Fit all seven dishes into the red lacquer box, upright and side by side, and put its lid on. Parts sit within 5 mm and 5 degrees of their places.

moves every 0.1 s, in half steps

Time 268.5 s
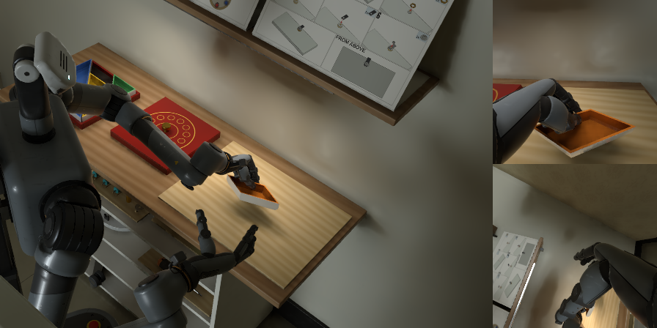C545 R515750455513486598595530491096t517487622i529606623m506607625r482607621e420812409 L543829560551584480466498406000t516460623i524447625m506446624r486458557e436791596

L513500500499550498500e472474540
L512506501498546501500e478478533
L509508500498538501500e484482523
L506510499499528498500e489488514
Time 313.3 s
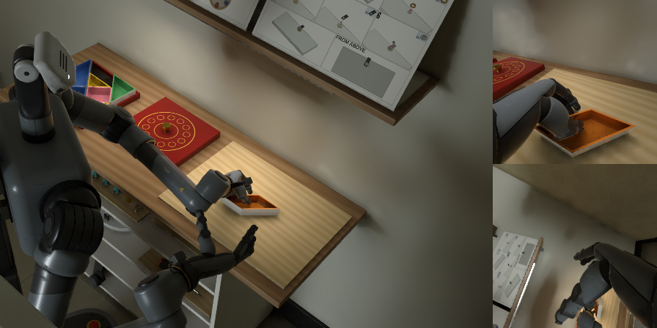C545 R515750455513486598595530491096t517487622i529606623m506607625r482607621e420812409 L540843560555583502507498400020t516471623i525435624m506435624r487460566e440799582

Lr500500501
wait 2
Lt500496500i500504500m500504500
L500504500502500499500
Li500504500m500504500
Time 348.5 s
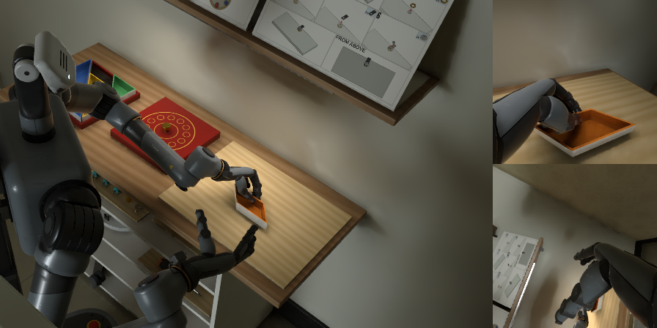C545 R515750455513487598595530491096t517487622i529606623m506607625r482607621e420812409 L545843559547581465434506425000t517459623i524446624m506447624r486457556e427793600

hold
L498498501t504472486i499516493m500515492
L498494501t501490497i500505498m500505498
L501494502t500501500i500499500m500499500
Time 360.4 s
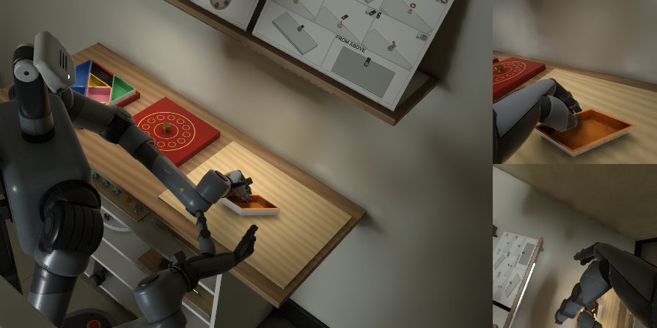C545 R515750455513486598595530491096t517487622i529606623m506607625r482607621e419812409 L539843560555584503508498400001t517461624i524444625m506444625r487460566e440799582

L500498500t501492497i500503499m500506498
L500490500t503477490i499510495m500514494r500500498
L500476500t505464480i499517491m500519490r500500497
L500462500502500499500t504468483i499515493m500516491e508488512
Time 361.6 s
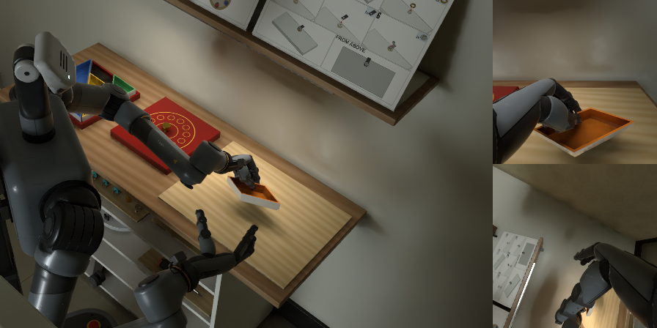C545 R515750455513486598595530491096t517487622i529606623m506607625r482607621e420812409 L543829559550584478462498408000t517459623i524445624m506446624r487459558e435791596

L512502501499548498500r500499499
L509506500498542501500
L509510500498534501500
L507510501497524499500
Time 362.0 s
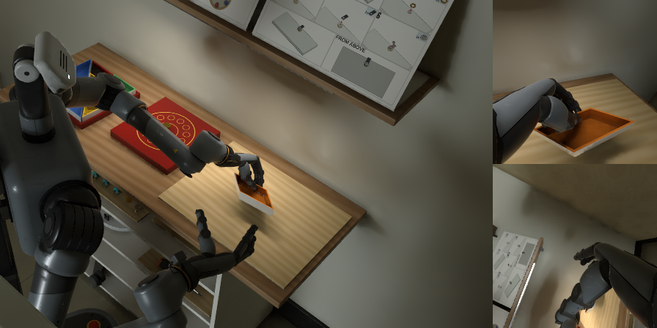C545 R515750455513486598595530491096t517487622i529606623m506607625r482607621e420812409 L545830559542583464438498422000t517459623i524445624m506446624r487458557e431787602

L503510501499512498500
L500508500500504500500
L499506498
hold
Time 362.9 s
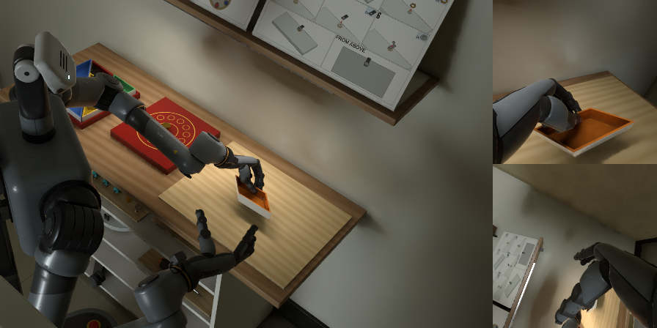C545 R515750455513486598595530491096t517487622i529606623m506607625r482607621e420812409 L545833559541583462433499425000t517459623i524445624m506446624r486458557e429787603

L500528500503504496500
L499534498503506496500
L498534501e496510495
L498528501501502497500e498506496
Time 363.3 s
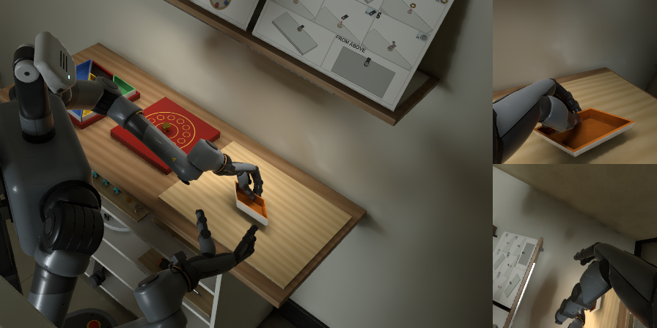C545 R515750455513487598595530491096t517487622i529606623m506607625r482607621e420812409 L545841559542583463431502427000t517459623i524445624m506446624r486458557e428790601

L498522501
L498514501
L500506500
L499502498
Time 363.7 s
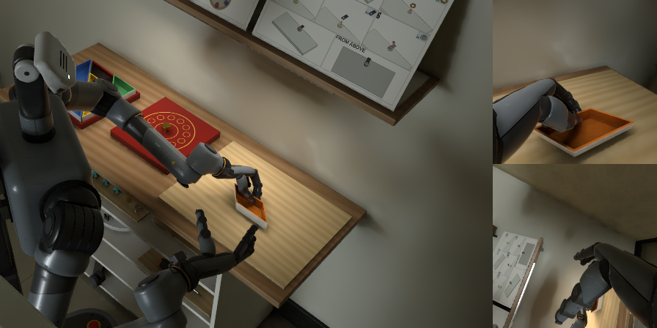C545 R515750455513486598595530491096t517487622i529606623m506607625r482607621e420812409 L545843559542583463431503428000t517459623i524445624m506446624r486458557e428791601

hold
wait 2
L500498500t503479491i499511495m500510495
L500494500t500501500i500501500m500501500
Li500499500m500499500
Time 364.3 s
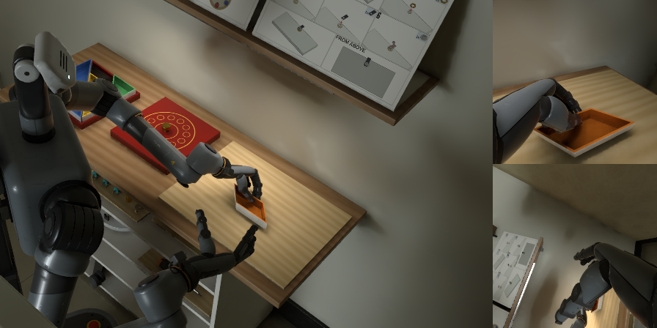C545 R515750455513486598595530491096t517487622i529606623m506607625r482607621e420812409 L545843559542583463431502428000t517461624i524444625m506446625r486458557e428791601

L500496500t500501500i500498500m500498500
Lt500500499i500498500m500498500
L500498500t500501500i500497500m500497500
L500498500t500509500i501492500m500492500r500501504
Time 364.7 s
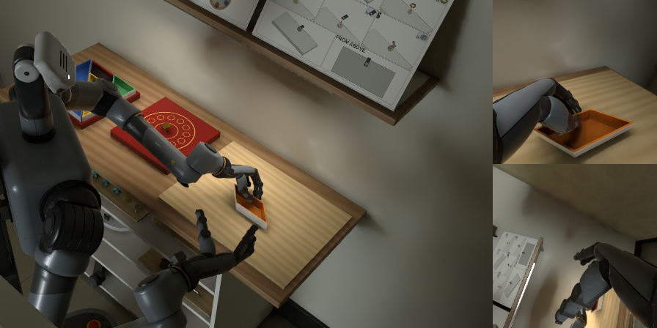C545 R515750455513486598595530491096t517487622i529606623m506607625r482607621e420812409 L545842559542583463431502428004t516463623i525441624m506442625r487458557e428791601

L500494500i501492500m500492500r500501505
L500484500i500495500r500501505
L500472500r500501505
L501466502499498503500r500501505
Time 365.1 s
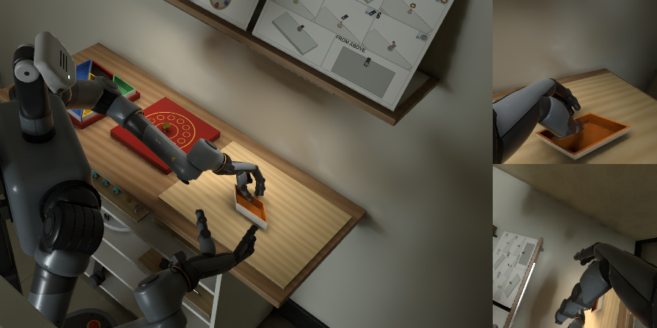C545 R515750455513486598595530491096t517487622i529606623m506607625r482607621e420812409 L545838559542583462431502428019t516471623i525435624m506435625r487460564e428790602

L501468502497496504500
L502476499497494504500
L502486499497494504500
L500496500497496504500
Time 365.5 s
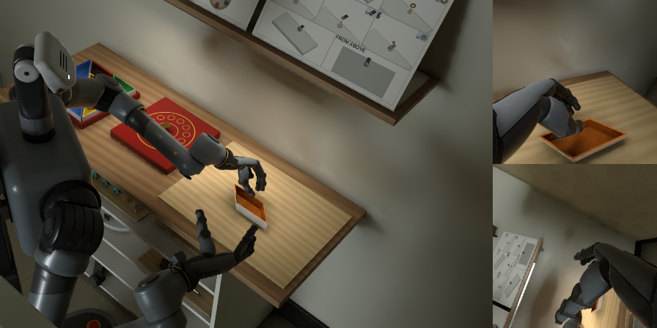C545 R515750455513486598595530491096t517487622i529606623m506607625r482607621e420812409 L545834559541583462434499425019t516471623i525435624m506435625r487460567e429788602

L500502500
hold
hold
hold
L500506500
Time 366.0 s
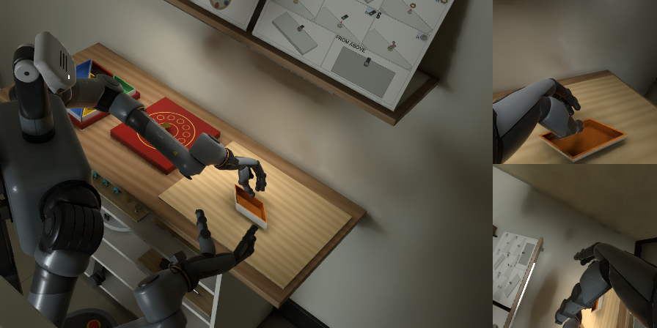C545 R515750455513486598595530491096t517487622i529606623m506607625r482607621e420812409 L545834559541583462434498425019t516471623i525435624m506435625r487460567e429788602

L498512501
L497520499e501502497
L499528498
L499530498500498500500
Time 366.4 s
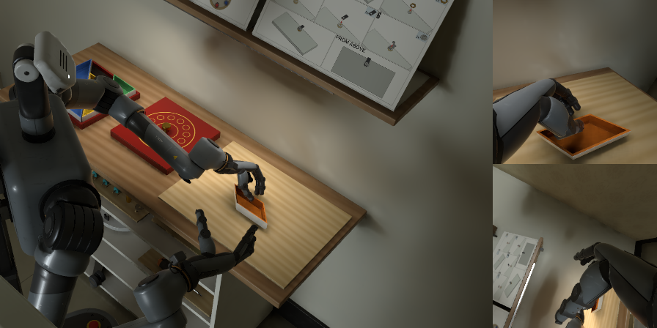C545 R515750455513487598595530491096t517487622i529606623m506607625r482607621e420812409 L545839559541583462434498425019t516471623i525435624m506435625r487460567e429789601

L499532498
L499522498502500499500
L500514500
hold
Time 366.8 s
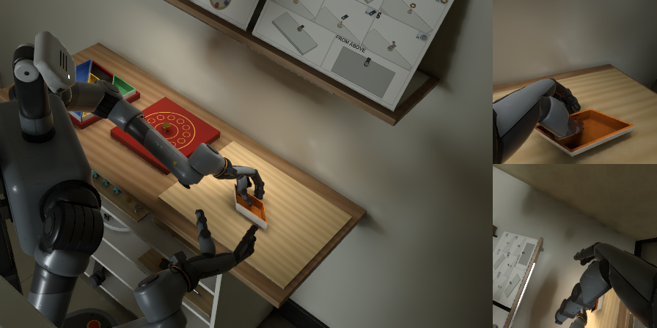C545 R515750455513486598595530491096t517487622i529606623m506607625r482607621e420812409 L545843559541583463435499424019t516471623i525435624m506435625r487460566e429792600

hold
Lr500500501
hold
Lt500498500i500502500m500504499
Lt500495500i500504500m500506499
Li500504500
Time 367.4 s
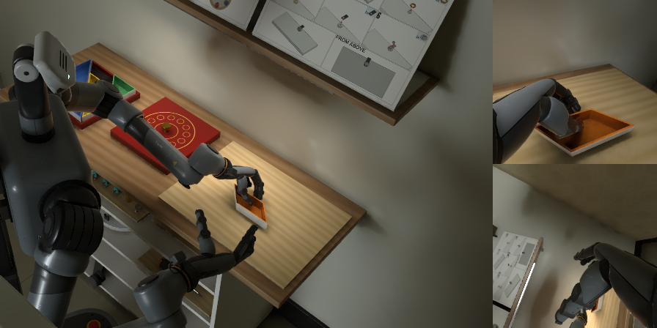C545 R515750455513486598595530491096t517487622i529606623m506607625r482607621e419812409 L545843559541583463435499424013t516468623i525437625m506439624r487460566e429792600

Lt500496500i500505500m500504500
Lt500496500i500505500m500504500
Lt500496500i500505500m500504500
Lt500496500i500505500m500504500
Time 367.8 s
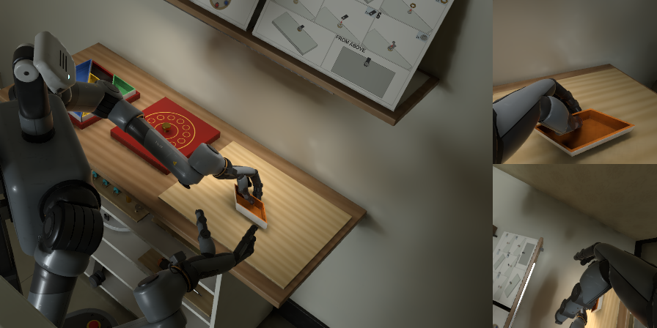C545 R515750455513486598595530491096t517487622i529606623m506607625r482607621e419812409 L545843559541583463435499424004t517463623i524443625m506443625r487460566e429792600

Lt500496500i500505500m500499500
Lt500496500i500500499
L499498498t501494498i500504498m500504498
L499490498t503479491i499512495m500512495r500500498
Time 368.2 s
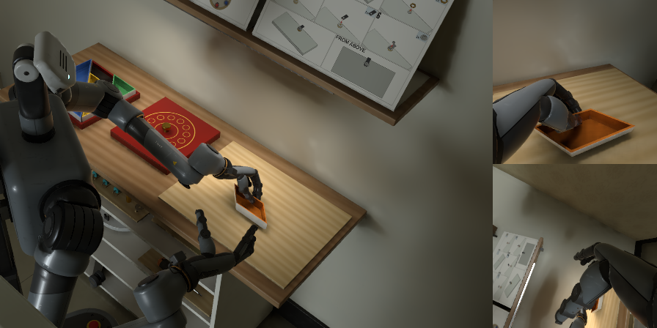C545 R515750455513486598595530491096t517487622i529606623m506607625r482607621e420812409 L545843558541583463435499424000t517460623i524444624m506444624r487460567e429792600

L500474500t505467482i498520492m500518491r500500497
L500462500500498500500t506465480i498520491m500518490
L498454501500494500500t505472486i499516493m500513493r500500497e506480513
L496450502500490500500t505470484i499517492m500514492r500500497
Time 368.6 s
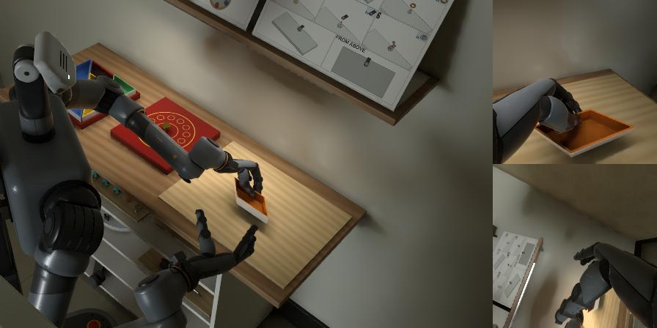C545 R515750455513486598595530491096t517487622i529606623m506607625r482607621e420812409 L544835559542583465437499422000t516460623i524446624m506446624r487460563e430789601

L494456501500480500500t506467481i498519491m500516491r500500497
L491468500498470501500t507463478i498520490m500518490r500500497
L490480498498462501500
L488490499500454500500t507464479r500499497e525518468
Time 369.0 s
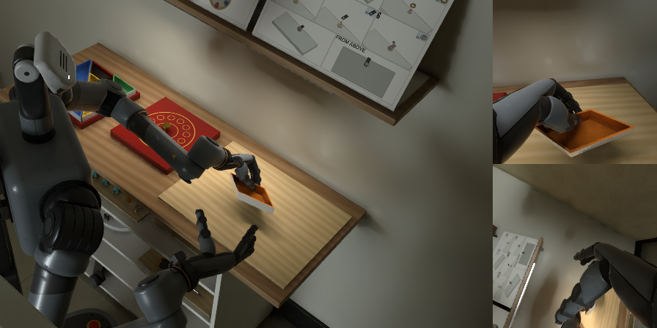C545 R515750455513487598595530491096t517487622i529606623m506607625r482607621e420812409 L543829559549583475457498410000t516459623i524446624m506446624r487460559e432790599

L487496502500448500500e530518461
L489500501500448500500
L491504500500452500500r500499499
L490510498500458500500
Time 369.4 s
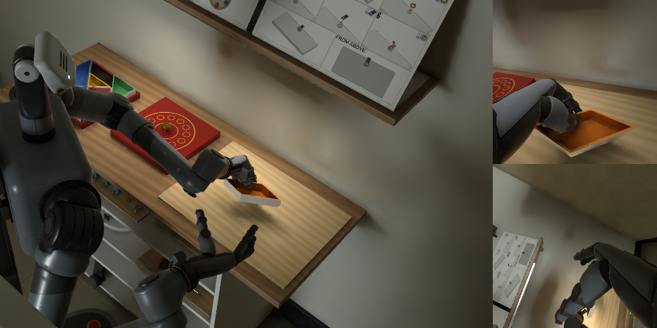C545 R515750455513487598595530491096t517487622i529606623m506607625r482607621e420812409 L541829560555583494493498400000t516459623i524446624m506446624r487458557e438794590

L491512500500468500500
L494512501501478502500
L497510499500488500500
L499508498500494500500
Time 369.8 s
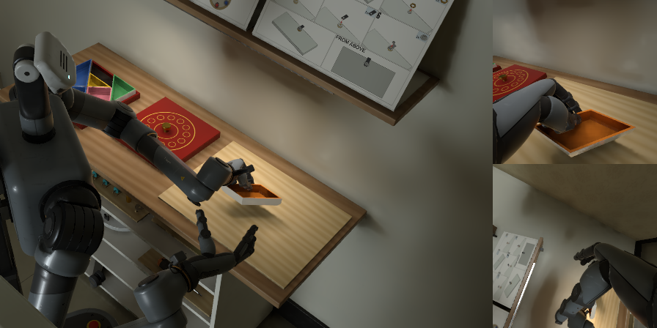C545 R515750455513487598595530491096t517487622i529606623m506607625r482607621e420812409 L540832560555583502507498400000t516459623i524446624m506446624r487458557e441797584

hold
hold
hold
L498504501
L498512501501500497500
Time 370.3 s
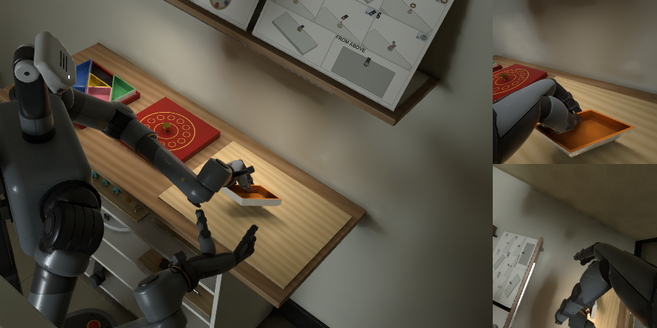C545 R515750455513486598595530491096t517487622i529606623m506607625r482607621e420812409 L539833560555583502508498400000t516459623i524446624m506446624r487458557e441797584

L500522500503500496500e498502501
L500530500503500496500e499502498
L500532500504498494500
L499534498
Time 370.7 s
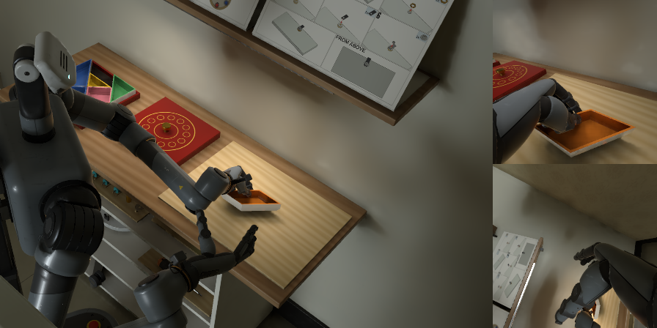C545 R515750455513487598595530491096t517487622i529606623m506607625r482607621e420812409 L540839560558581505508500400000t516459623i524446624m506446624r487458557e440798583

L497530499501500497500
L500522500
L500512500
L500506500
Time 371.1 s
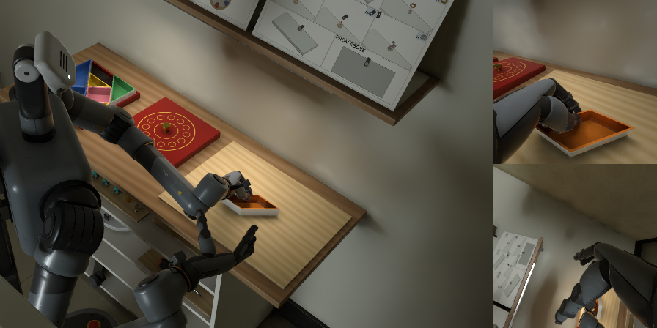C545 R515750455513487598595530491096t517487622i529606623m506607625r482607621e420812409 L540843560559581505508500400000t516459623i524446624m506446624r487458557e439800582

L498504501
hold
hold
L498498501t506472486i499516493m500514493r500499500
L498494501t502490497i500506498m500505498r500499500
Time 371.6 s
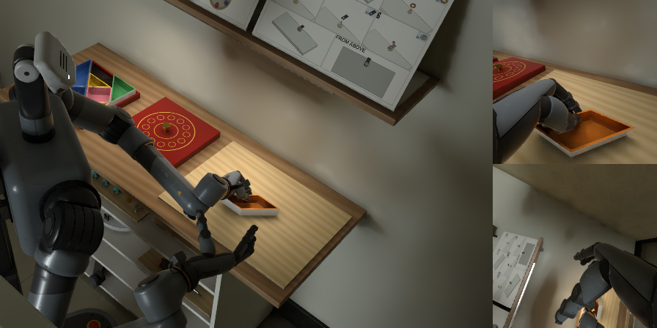C545 R515750455513486598595530491096t517487622i529606623m506607625r482607621e420812409 L539843560558581505508500400000t516460623i524446625m506446624r486457557e439800582

L500494500t500501500i500499500m500499500r500501500
Lt500501500i500499500m500499500r500501500
Lt500501500i500498500m500498500
L500498500t500501500i500498500m500498500
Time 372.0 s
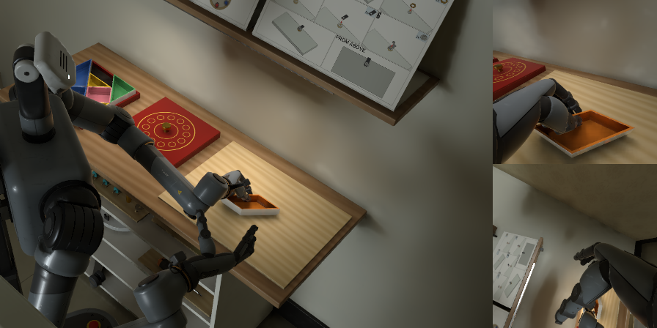C545 R515750455513486598595530491096t517487622i529606623m506607625r482607621e420812409 L540843560558581505508500400003t516463623i524443625m506443624r487458557e439800582

Lt500505500i501494500m500494500r500500502
L500496500t500509500i501492500m500492500r500501505
L500486500r500501505
L498472501t501505500r500501506
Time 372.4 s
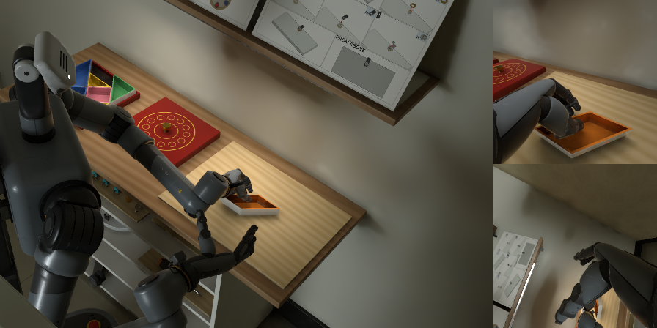C545 R515750455513486598595530491096t517487622i529606623m506607625r482607621e420812409 L540840560559581505508500400018t516470623i525436625m506436624r487459562e439800582

L498466501499500503500r500501505e505488511
L500468500497500504500e507486510
L502476499495502504500r500500502
L500486500496502506500
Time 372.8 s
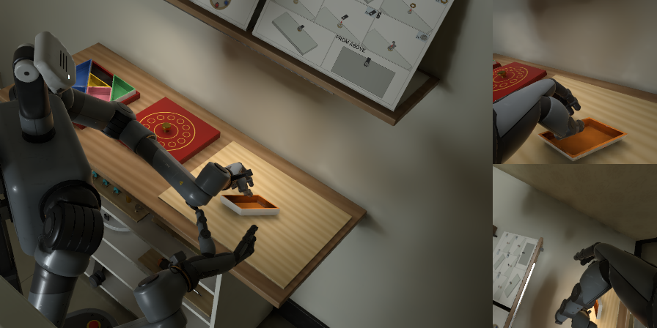C545 R515750455513486598595530491096t517487622i529606623m506607625r482607621e420812409 L539834560556583503507498400020t517471623i525435625m506435624r487460566e440797584

hold
L500502500499500503500
hold
hold
hold
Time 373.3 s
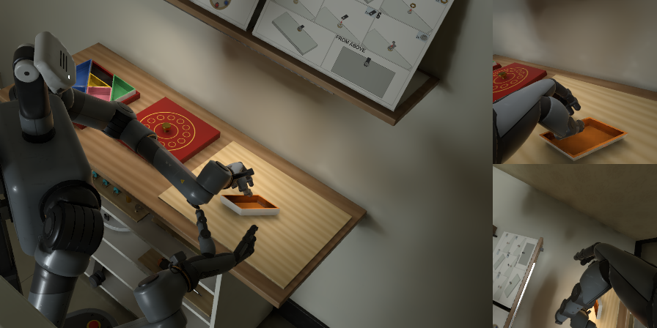C545 R515750455513486598595530491096t517487622i529606623m506607625r482607621e420812409 L539835560555584502507498400020t517471623i525435625m506435624r487460566e441797584

L500504500
L500510500
L498520501
L498528501500498500500
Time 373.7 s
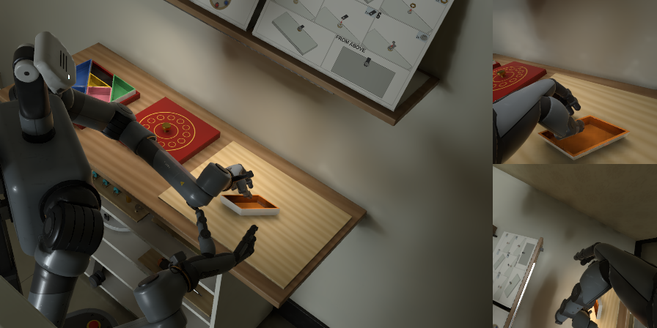C545 R515750455513486598595530491096t517487622i529606623m506607625r482607621e420812409 L539838560555584502507498400020t517471623i525435625m506435624r487460566e440798584

L499532498
L499530498
L500522500502500499500
L500514500
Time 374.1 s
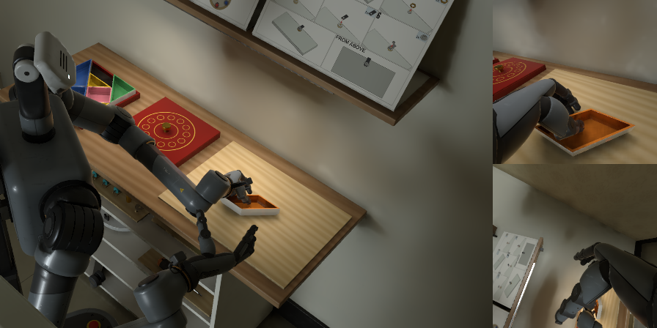C545 R515750455513486598595530491096t517487622i529606623m506607625r482607621e420812409 L539843560555583503508499400020t517471623i525435625m506435624r487460566e440800582

hold
hold
Lt500496500i499506500m500505500
hold
Lt500496500i499506500m500505500
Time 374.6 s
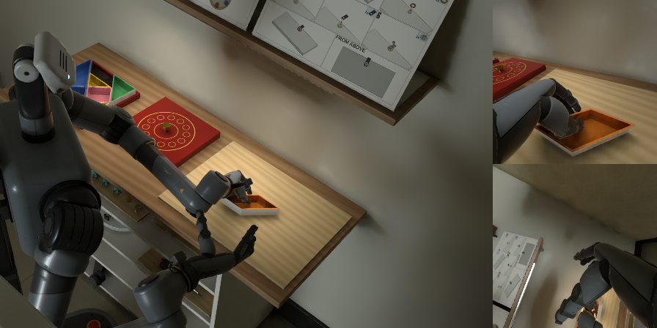C545 R515750455513486598595530491096t517487622i529606623m506607625r482607621e420812409 L539843560555584503508499400013t517469623i525439625m506439625r487460566e440800582

Lt500496500i499506500m500505500
Lt500496500i499506500m500505500
Lt500496500i499507499m500505500
Lt500496500i500502499m500505500
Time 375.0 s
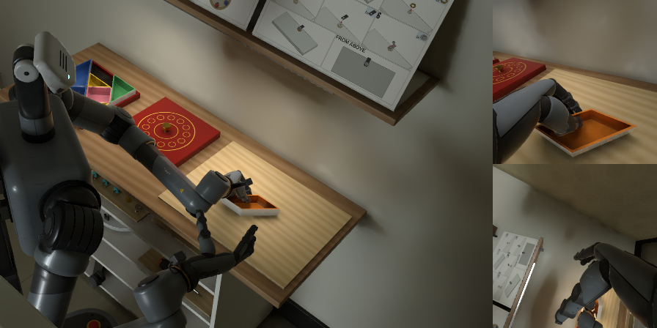C545 R515750455513486598595530491096t517487622i529606623m506607625r482607621e420812409 L539843560555584503508499400003t517464623i524445625m506444625r487460566e440800582

Lt500496500m500505500
L499502498t500494498i500505498m500503498
L500496500t502479491i499514495m500510494r500500498
L500484500t505466482i498521491m500517489r500500497
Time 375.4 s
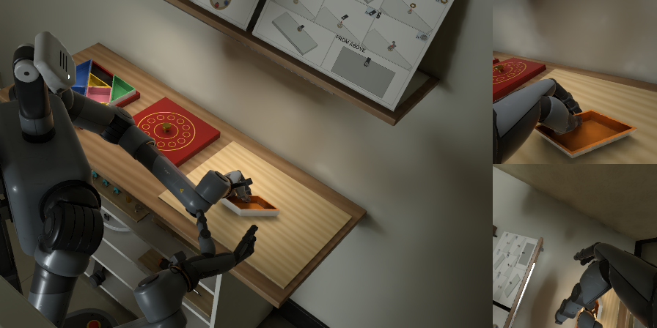C545 R515750455513486598595530491096t517487622i529606623m506607625r482607621e420812409 L539843560555584503508499400000t516462623i524448624m506447624r487460565e440800582

L500468500t506465481e505488511
L500456500500502500500t505472486i499516492m500513492r500500497
L500450500500508500500t504474487i499515493m500512493r500500497
L503454501500516500500t505470485i499517492m500514492
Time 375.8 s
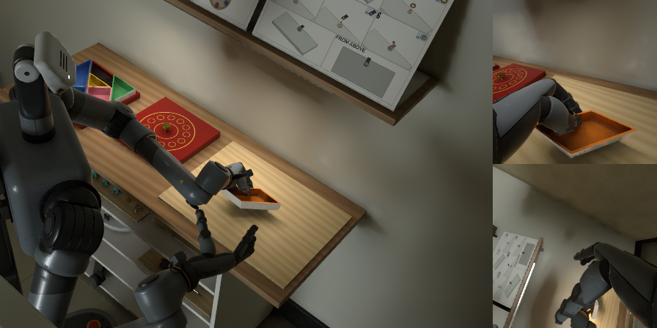C545 R515750455513486598595530491096t517487622i529606623m506607625r482607621e420812409 L539834560555584501504499400000t516461623i524448624m506447624r487460561e440797584

L507462501500524500500t506467482i498519491m500516491r500500497
L509472500499536498500t507463479i498521489m500517489
L512484501499544498500r500499497e475476550
L511494504498550501500t507464479e471472551
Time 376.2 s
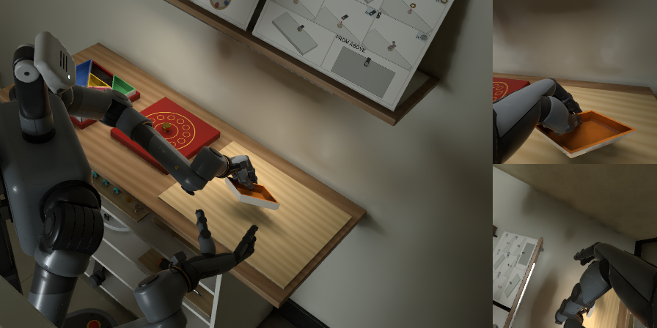C545 R515750455513486598595530491096t517487622i529606623m506607625r482607621e420812409 L542829560553583486476499403000t516461623i524448624m506447624r487459558e437793592

L513496500498554501500e470474548
L513500500500552500500r500499499e472476540
L511504499499544498500e480478532
L509508500497536499500
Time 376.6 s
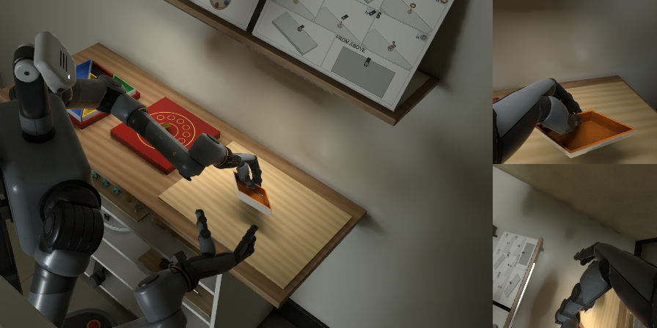C545 R515750455513486598595530491096t517487622i529606623m506607625r482607621e420812409 L544829559545583468444498417000t516461622i524448624m506447624r487458557e431788601

L507510501498528501500
L504510500500518500500
L502510499500508500500
L500508500
